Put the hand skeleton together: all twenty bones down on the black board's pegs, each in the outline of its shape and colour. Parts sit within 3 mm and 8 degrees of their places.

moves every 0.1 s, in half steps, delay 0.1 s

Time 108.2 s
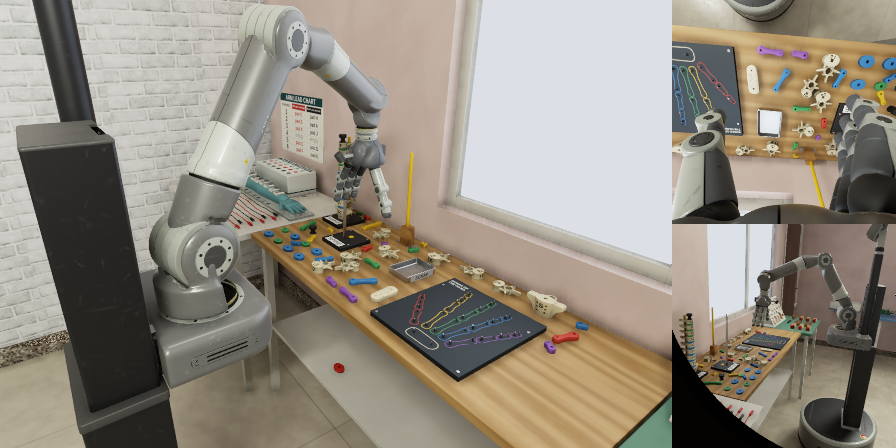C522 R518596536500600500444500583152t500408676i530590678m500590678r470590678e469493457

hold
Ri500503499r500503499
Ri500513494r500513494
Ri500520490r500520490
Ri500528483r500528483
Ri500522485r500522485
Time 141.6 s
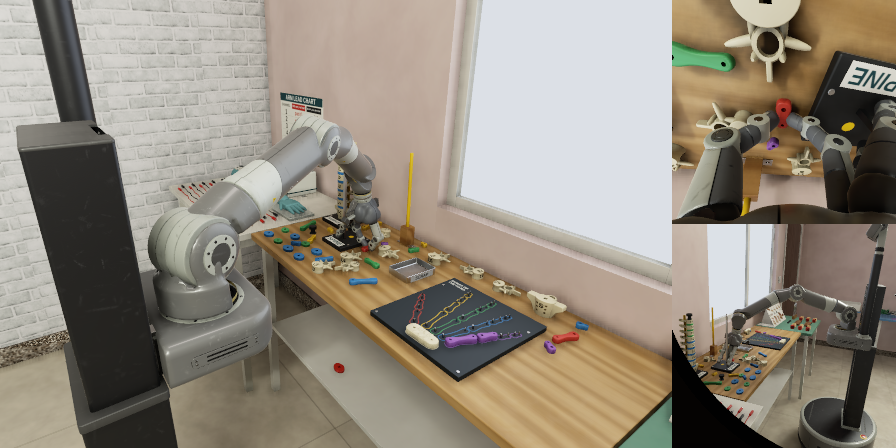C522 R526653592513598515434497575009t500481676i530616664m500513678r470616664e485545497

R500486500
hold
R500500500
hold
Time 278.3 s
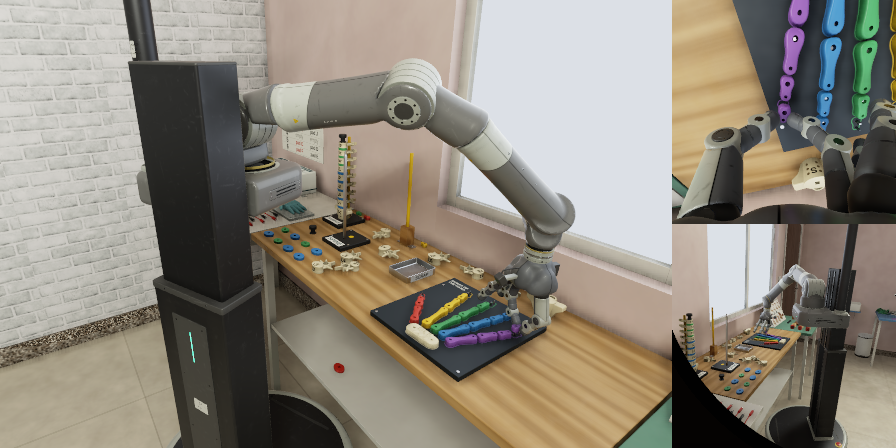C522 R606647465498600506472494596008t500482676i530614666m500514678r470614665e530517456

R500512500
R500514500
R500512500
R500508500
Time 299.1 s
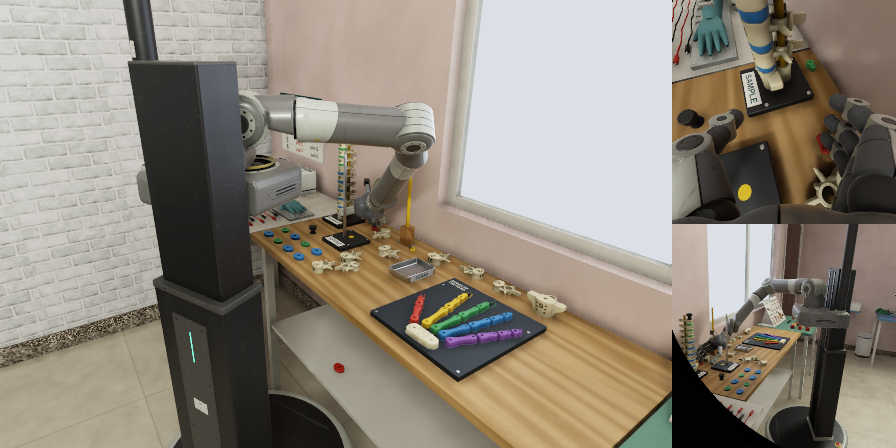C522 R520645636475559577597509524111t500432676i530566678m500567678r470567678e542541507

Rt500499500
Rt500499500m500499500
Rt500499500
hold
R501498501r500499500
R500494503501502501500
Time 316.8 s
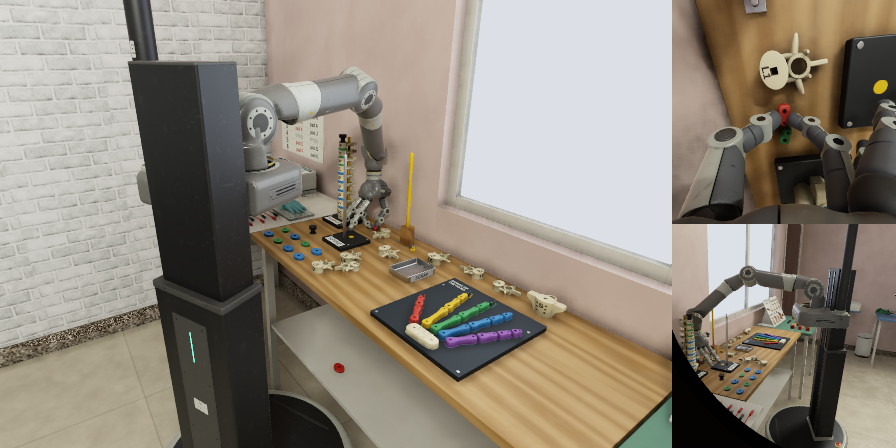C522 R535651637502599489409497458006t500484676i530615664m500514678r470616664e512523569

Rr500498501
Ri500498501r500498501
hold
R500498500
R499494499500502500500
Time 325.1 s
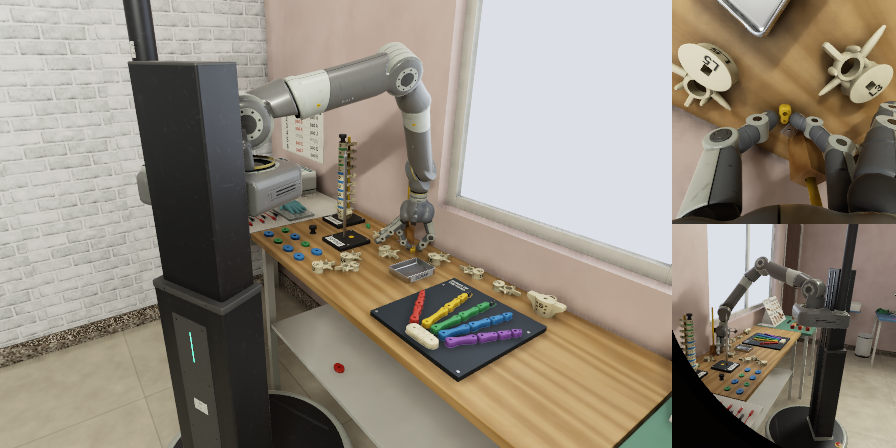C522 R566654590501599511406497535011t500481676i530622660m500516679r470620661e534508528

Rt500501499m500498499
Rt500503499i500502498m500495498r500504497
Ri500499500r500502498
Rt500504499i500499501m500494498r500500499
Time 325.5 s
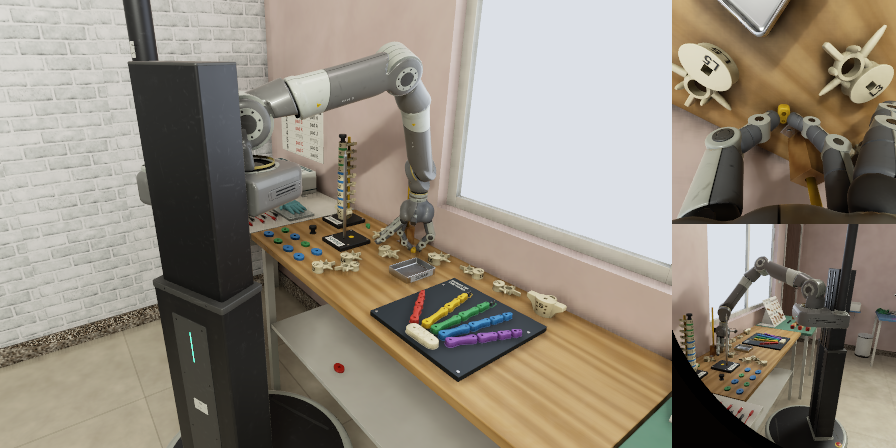C522 R566654590501599510406497535009t500482676i530620662m500514678r470621660e534508529

Rm500495498r500498502
R497500500i500501499r500494505
R497496500
R499488501r500498501
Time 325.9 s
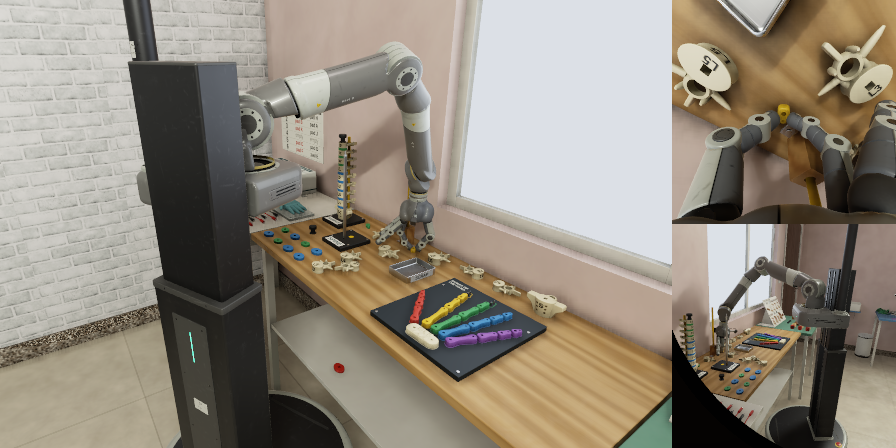C522 R566654590501599510406497535008t500483676i530618663m500514678r470617663e534508529

R500480500i500498501
Ri500497502
Ri500496503
hold
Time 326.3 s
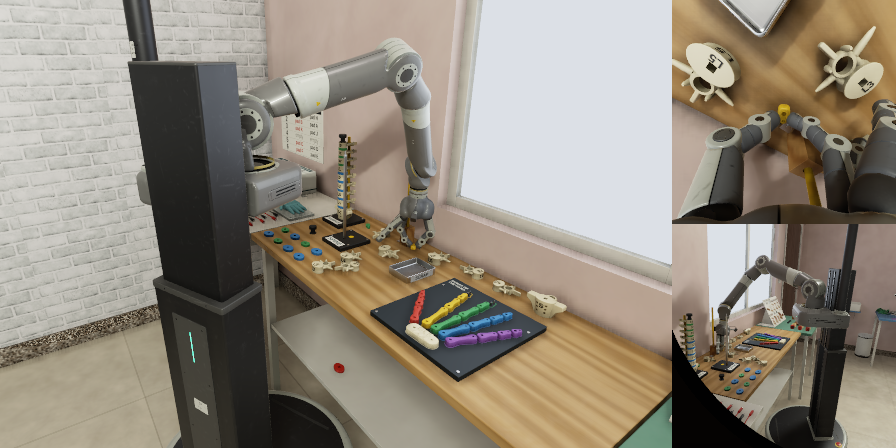C522 R566651590501599511406497535008t500483676i530615664m500514678r470612667e534506528

hold
R500488497
R501476490500502500500
R510466470500506500500
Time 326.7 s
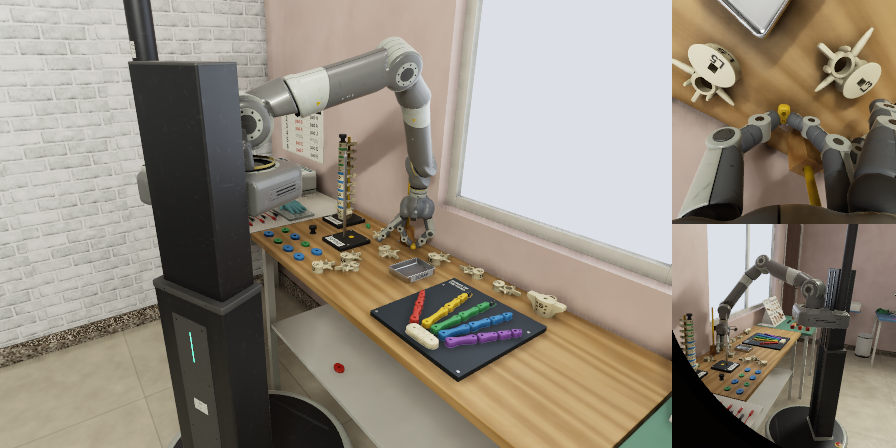C522 R566650589501599511406497535008t500483676i530614666m500514678r470612667e534506527

R518462448500510500500
R525472421500512500500
R532486400500516500500
R534496390501518501500
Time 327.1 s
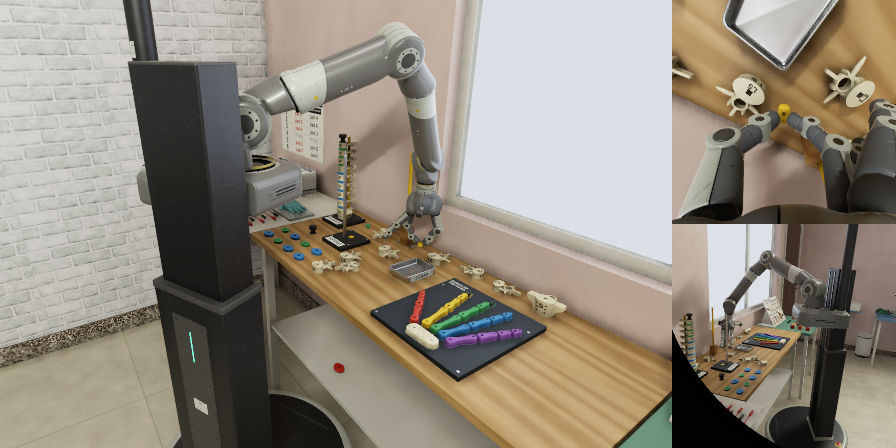C522 R571643573502599510410497544008t500483676i530614666m500514678r470612667e533497515

R534500387501518501500
R535502385500516500500
R537500387499516501500
R535500388499518501500
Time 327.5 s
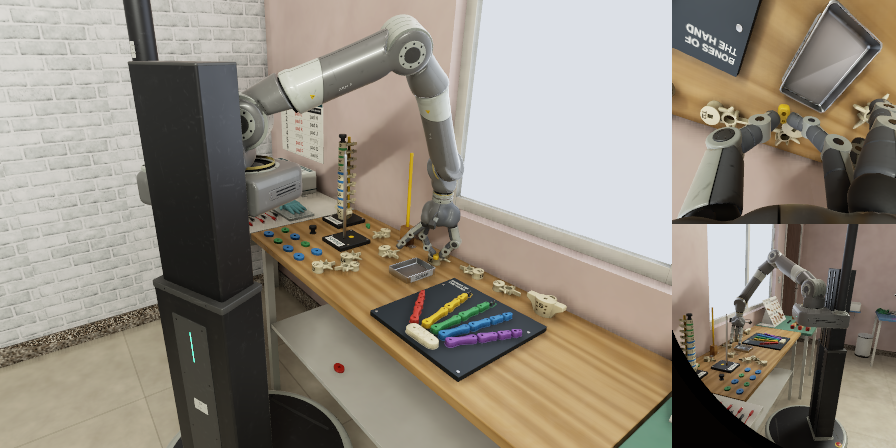C522 R579643548503599511417496555008t500483676i530614666m500514678r470612667e534495499

R535500388499518499500
R535500388499518499500
R534502393500518500500
R530510405500516500500
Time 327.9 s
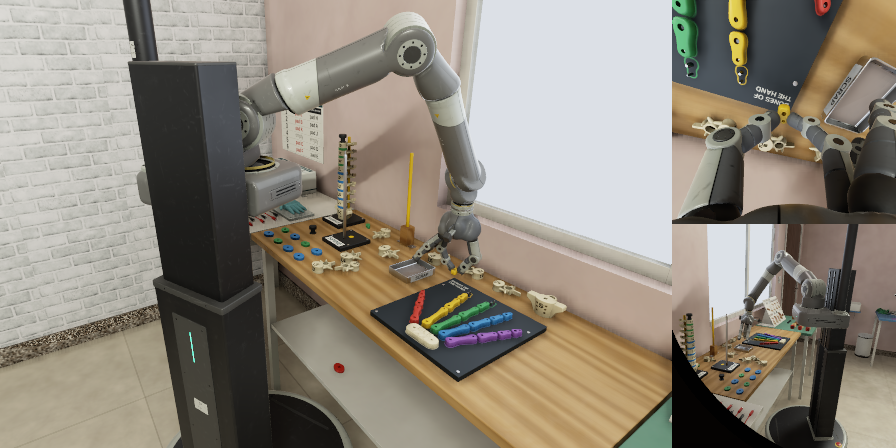C522 R587643523504599510425497566008t500483676i530614666m500514678r470612667e533496484

R524516422500512500500
R516518450500508500500
R508516475499506499500
R503508492
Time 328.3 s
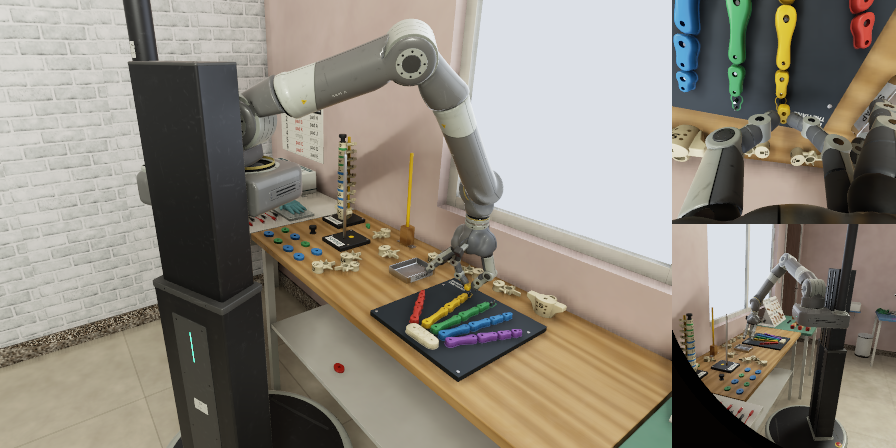C522 R590647511505599510430496572008t500483676i530614666m500514678r470612667e533500477

hold
R500500500
hold
hold
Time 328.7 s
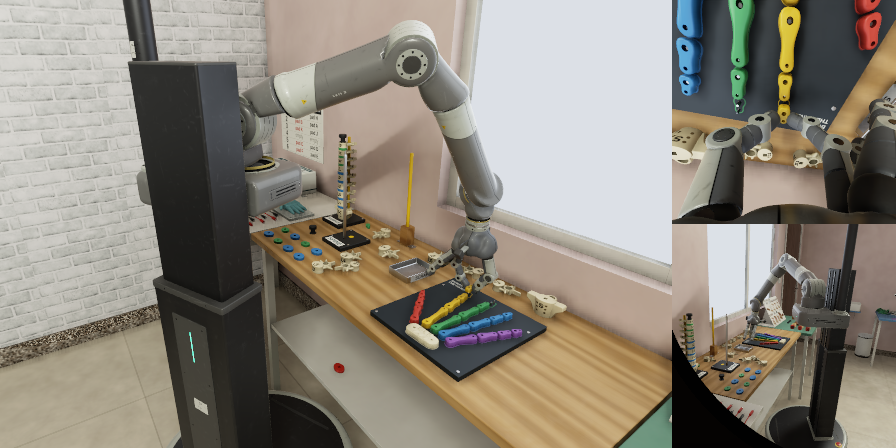C522 R591647511506599509430497572008t500483676i530614666m500514678r470612667e533500478

R500502500
R500506500
R500512500
R500516500
R500514500
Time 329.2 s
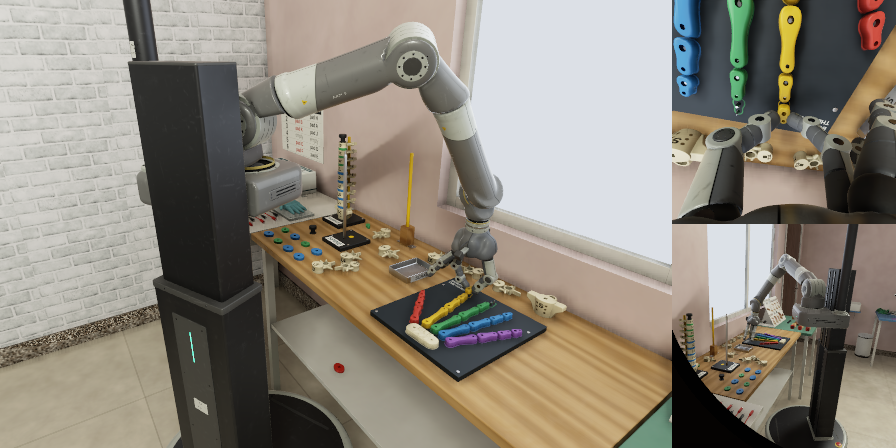C522 R591649511505599509430497572008t500483676i530614666m500514678r470612667e534502478

R501508501500498500500
R501504501
R500502500
hold
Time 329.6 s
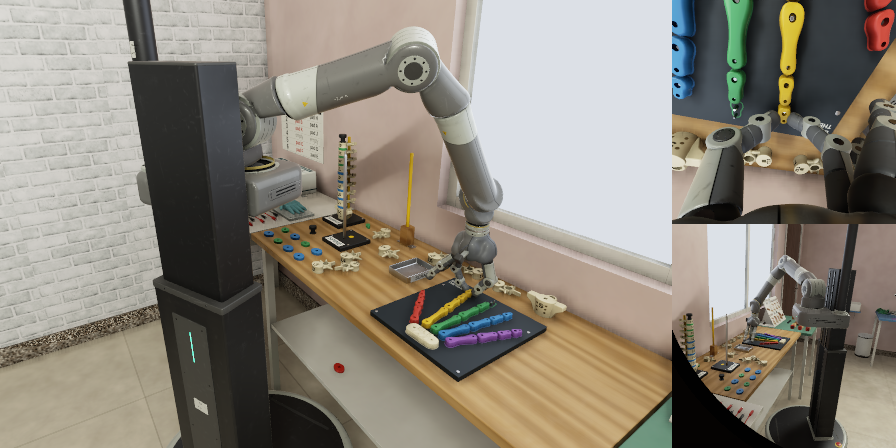C522 R591650511505599509430497571008t500483676i530614666m500514678r470612667e534502478

hold
Rt500502499m500497499r500503498
R500500500t500499500m500499500r500501500
R500498500t500498500m500501500
R500496500t500497500m500503500
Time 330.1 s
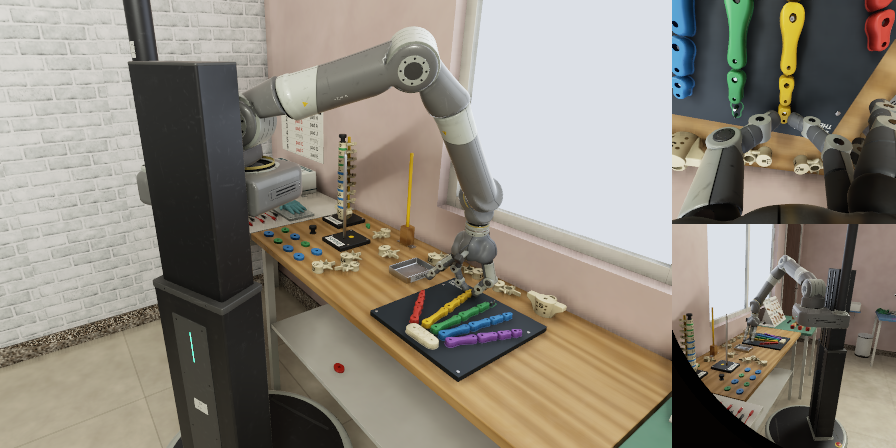C522 R591650511505599509430497571009t500483676i530614666m500515679r470613667e534502478

R499492501t500496500m500504500
R496488507500502500500t500500499i500501499m500501500
R490480521497506503500t500497500i500506496m500503500r500506495
R480476540494510506500i500508494r500509493e499476538
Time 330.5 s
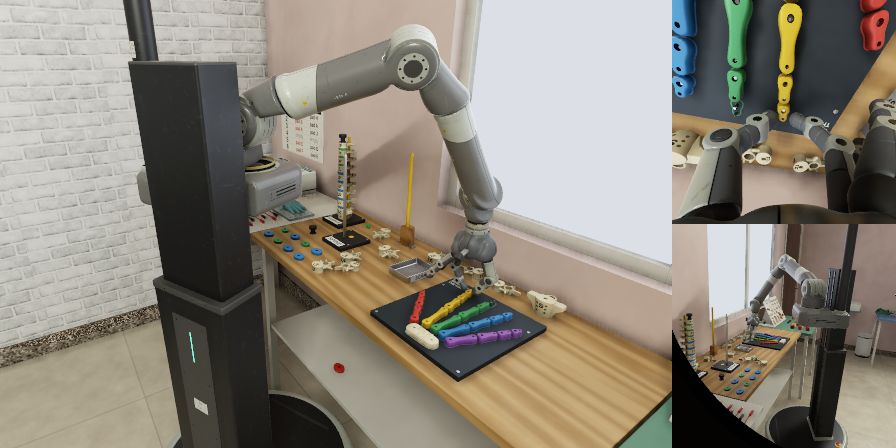C522 R590648512505599509431497572014t500480676i530614665m500518679r470613667e534500480

R468478566493514507500i500508494m500502499r500509492e500474559
R456482586492514508500i500505496r500507494
R449486596494512508500i500503497
R446490596496510507500
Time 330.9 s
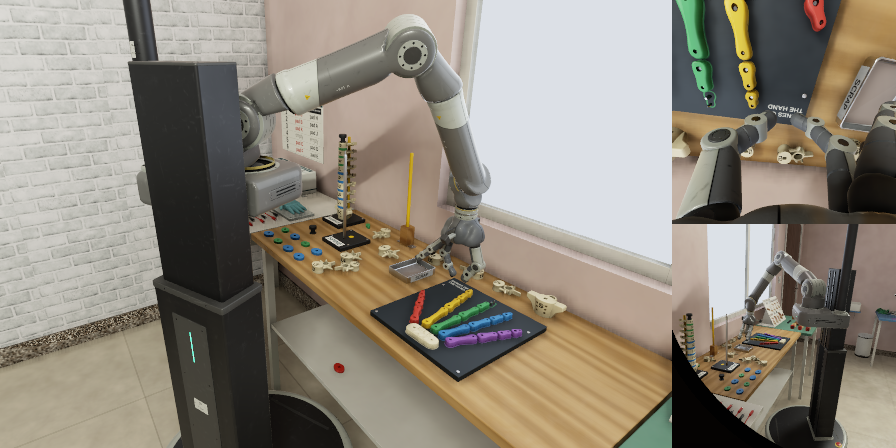C522 R582644528500600504438497579018t500478676i530623659m500520678r470623659e533494495

R446494596497506506500
R445496598500504506500r500501499
R442496598
R441496596
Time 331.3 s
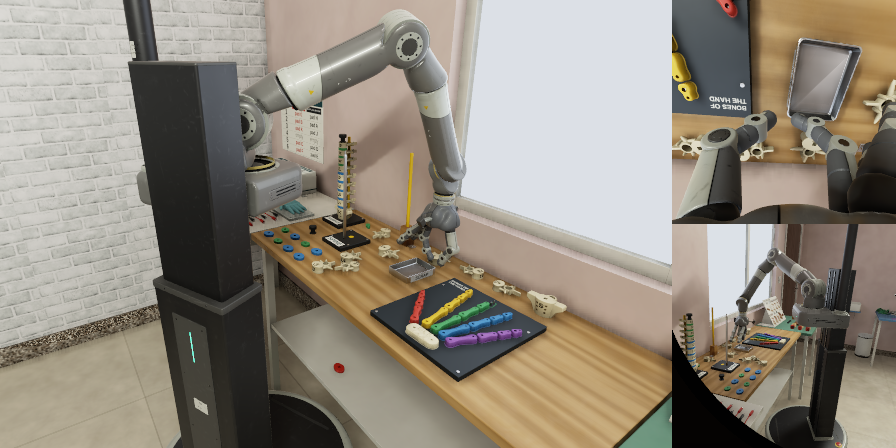C522 R570643549497600502442496582019t500478676i530624657m500520678r470624657e532492510

R441496596501500501500
R442496595
R441496593501498501500
R439496595501496499500
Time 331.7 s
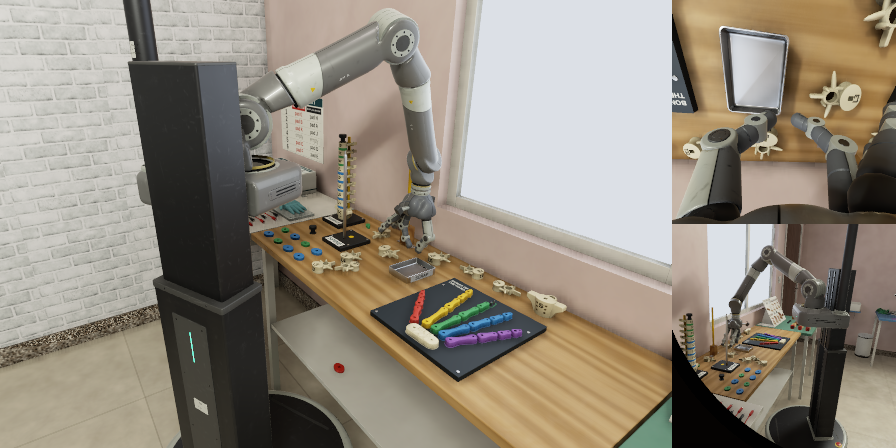C522 R559642567496600503443495582019t500478676i530624657m500520678r470625657e529490522

R441496596501490499500
R443498599501484499500
R449500599501478499500
R453502600500470497500
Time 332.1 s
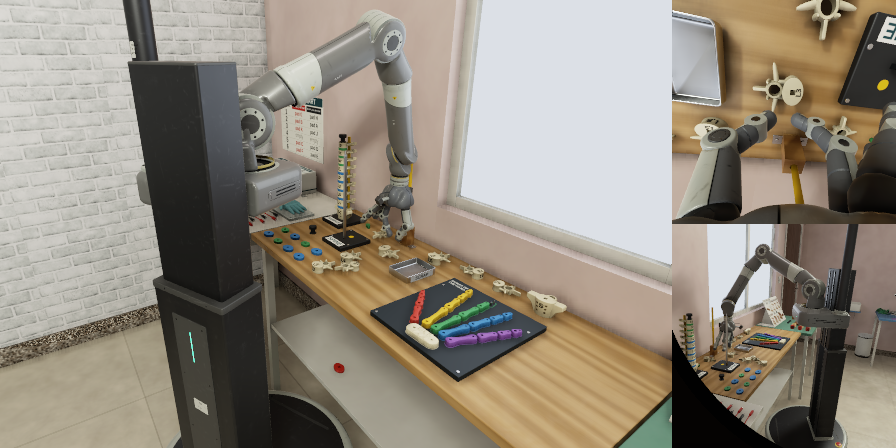C522 R544641591497600503435495576019t500478676i530624657m500520678r470625657e522491540

R459502603501460499500
R463506607501452501500
R472510607501442501500
R476512609501436501500
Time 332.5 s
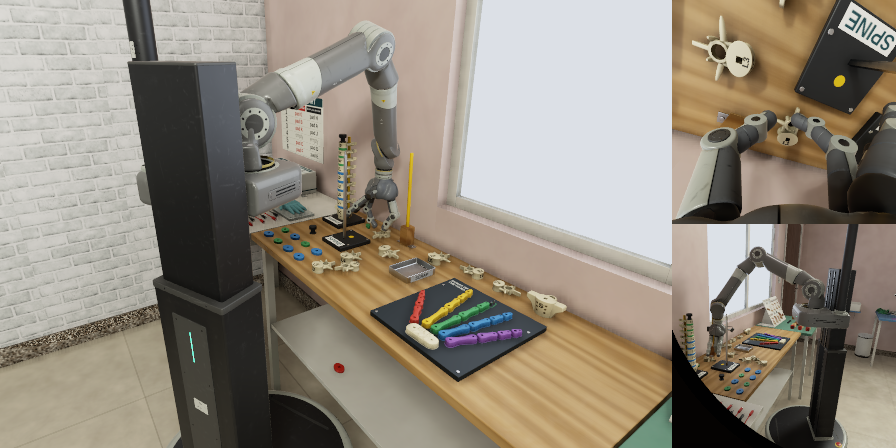C522 R536642614496600502414495551019t500478676i530624657m500520678r470625657e519500552

R480514607501434501500
R484518600501434501500
R489522579501444501500
R492524557501460501500
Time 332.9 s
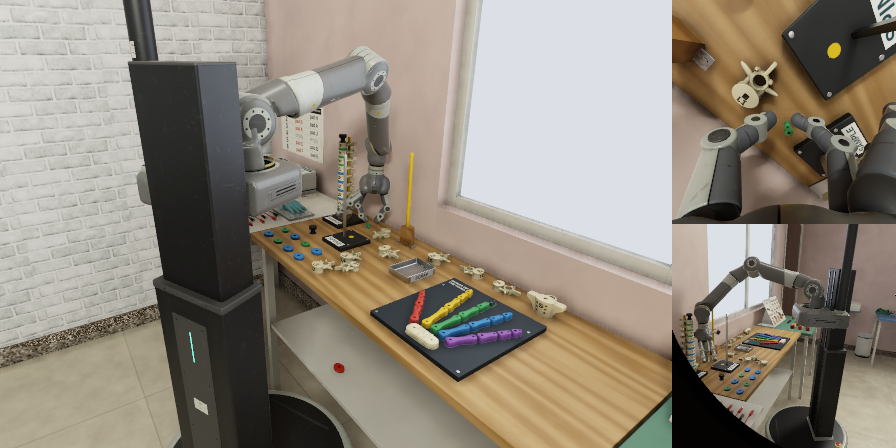C522 R532645635494600500401494509019t500478676i530624657m500520678r470625657e517513561

R496520533501478499500
R501514513501490499500
R500506503
hold
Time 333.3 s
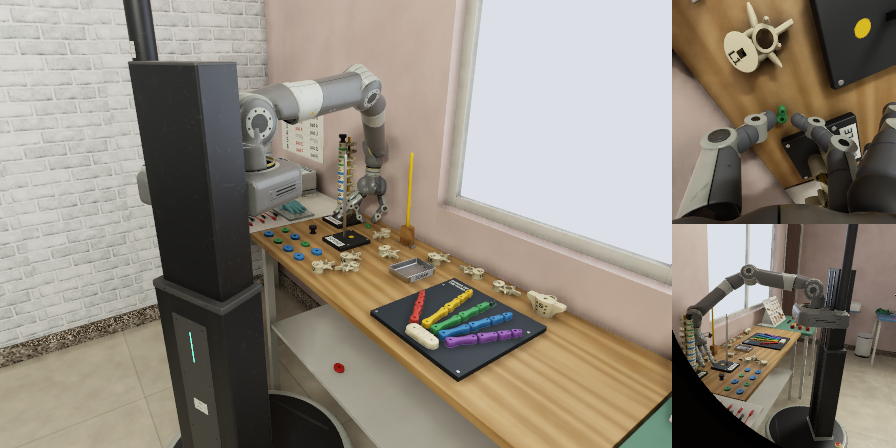C522 R531650643493600499401493488019t500478676i530624657m500520678r470625657e514522567

hold
hold
R501510499
R501518499
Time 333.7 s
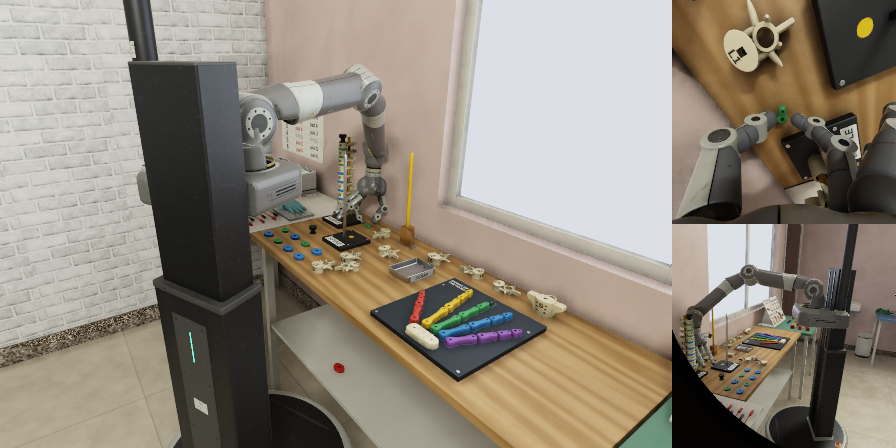C522 R531650643494600499401493488019t500478676i530624657m500520678r470625657e514523567

R500522500
R500518500t500505500m500496500
R500510500
R500504500t500505500m500496500
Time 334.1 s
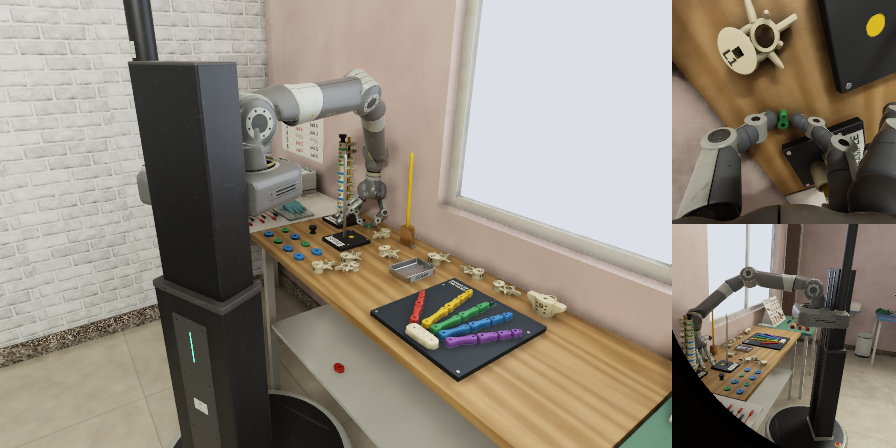C522 R531654643494600499401493489015t500480676i530624657m500518678r470625657e514525567

Rt500505500m500496500
Rt500505500m500496500
Rt500502500m500499500
Rt500502499i500498502m500496499r500498502
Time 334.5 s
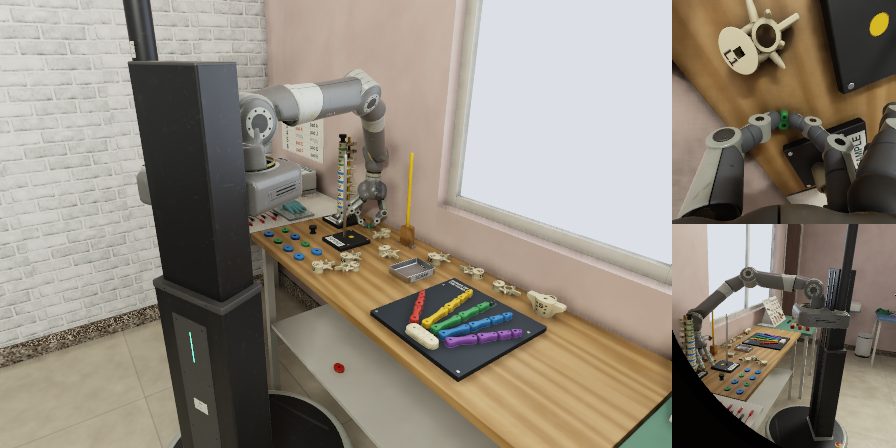C522 R531654643494600499401494489009t500484676i530624657m500515678r470625657e514525567

Ri500494505m500496498r500494505
Rt500503499i500493506m500495498r500493506
R497498500i500494505r500492506
R497494500i500494504r500494505
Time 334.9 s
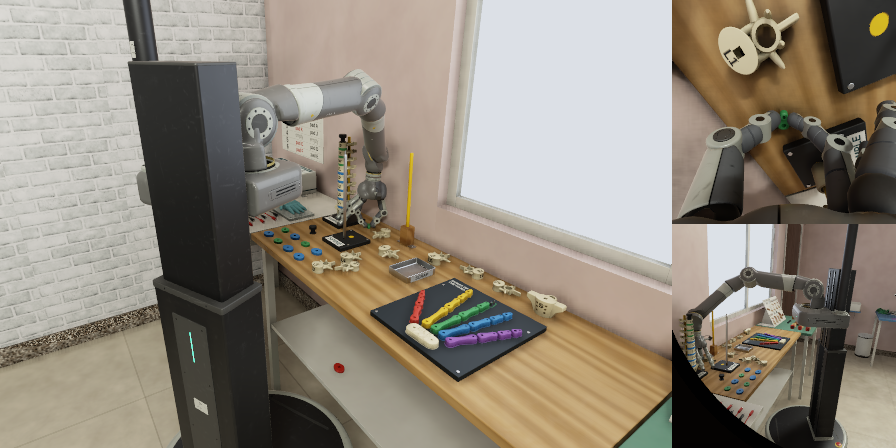C522 R531654643494600499401494489008t500483676i530618662m500515678r470618662e514525567

R500486500
R501480499
R500486500
Ri500499501
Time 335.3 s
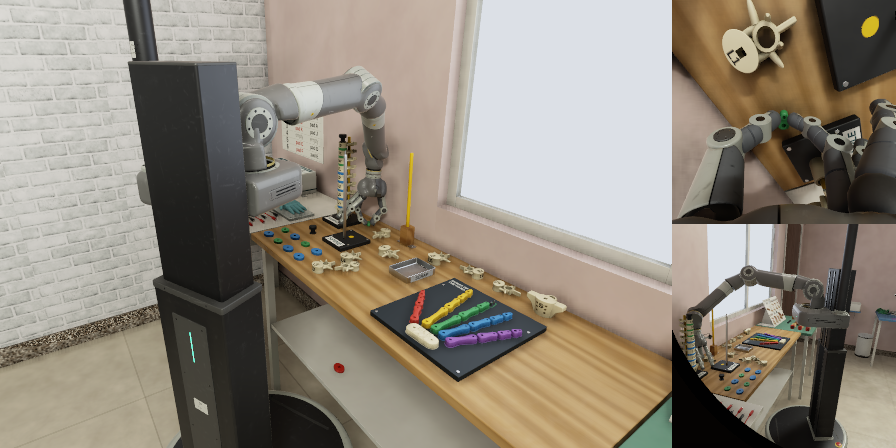C522 R531651643494600499401494488008t500483676i530614665m500515678r470614665e514523567

R500500500
hold
hold
hold
R499490496500504500500
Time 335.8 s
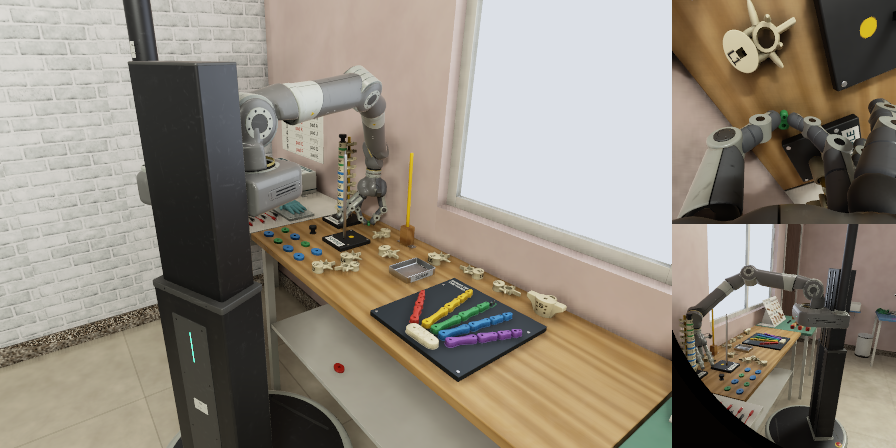C522 R531651643493600499401493488008t500483676i530613666m500515678r470614666e514523567

R499478487500510500500
R500464466500526500500
R500462438500546500500e521430456
R504474411500566500500
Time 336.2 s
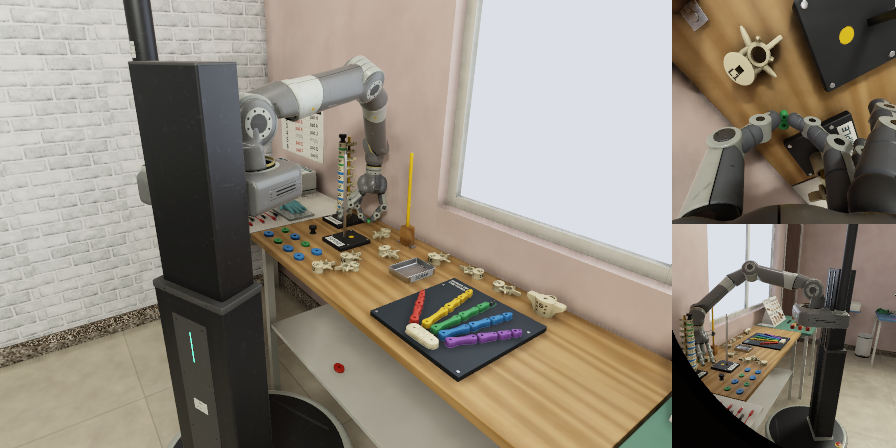C522 R531644635494600501401494509008t500483676i530613666m500515678r470614666e517512561

R507488391501578501500
R511496381500584503500
R517498378499586501500
R518500377499588501500
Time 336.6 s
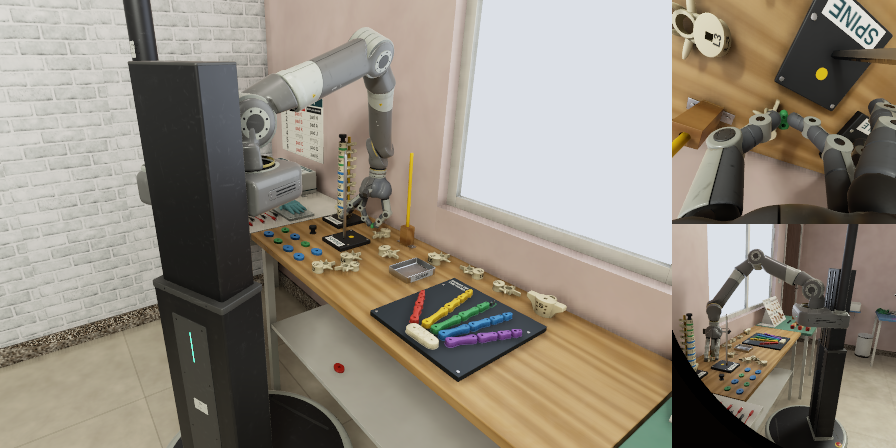C522 R534643610495600505425493565008t500484676i530613666m500515678r470614666e519496549

R520500378499588501500
R523500378499588501500
R524500380499588501500
R528500381499586501500
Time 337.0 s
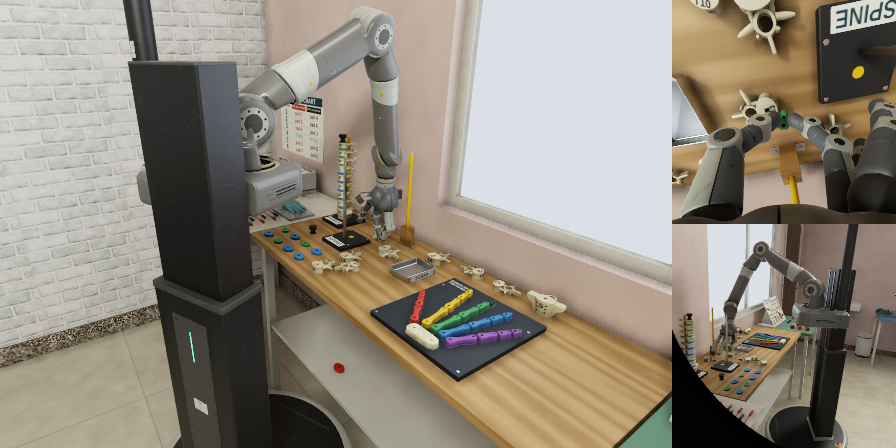C522 R538643587498600507474493596008t500484676i530613666m500515678r470614666e518487542

R534500384497586500500
R541500388497588500500
R545500393500588500500
R552500394500586500500
